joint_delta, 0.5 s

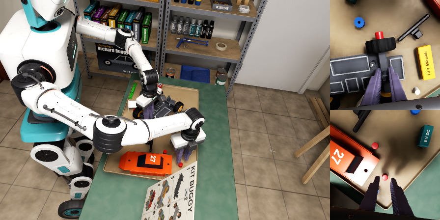R joints 91 43 -106 67 -83 77 -81, 567 -341 64, 0 0 -100, 97 25 0, 27. L joints 77 -4 -89 71 -104 88 29, 448 -84 46, 1 0 -100, -72 -69 -1, 17. Torso joints 388. Base. Camera 334 -836 901, 17 67 -72, 98 -15 9

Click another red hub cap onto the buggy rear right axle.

R500500500500500500500500 L501495499494501502499515 B500500500
